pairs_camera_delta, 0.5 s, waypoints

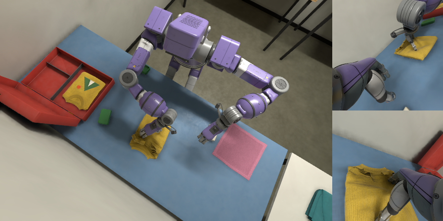R -89 142 1068, -7 32 94, -93 31 -18, 96, tips 15 -12 123, 21 106 124, 4 106 126, -13 107 121. L 216 137 984, -7 33 94, 76 -59 26, 44, tips 15 -18 124, 21 -77 125, 4 -76 125, -13 -77 121. Base. Camera 1899, 8 -32 -94

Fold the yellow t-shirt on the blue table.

R: position x=-1 y=+5 z=+13 thumb thumb_x=+0 thumb_y=+0 thumb_z=+1 index index_x=+0 index_y=+0 index_z=+0 middle middle_x=+0 middle_y=+0 middle_z=+0 ring ring_x=+0 ring_y=-1 ring_z=+0 | L: grip=+1 thumb thumb_x=+0 thumb_y=+0 thumb_z=+0 index index_x=+0 index_y=+0 index_z=+0 middle middle_x=+0 middle_y=+0 middle_z=+0 ring ring_x=+0 ring_y=+0 ring_z=+0
